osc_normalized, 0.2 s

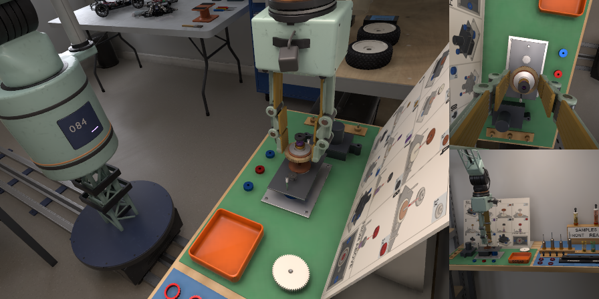R 854 37 109, 1 0 -100, -100 0 -1, 56. Camera 998 -371 475, -48 60 -65, 84 51 -15

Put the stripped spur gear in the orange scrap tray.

[-0.005, -0.032, 0.142, -0.003, 0.005, -0.083, 0.47]
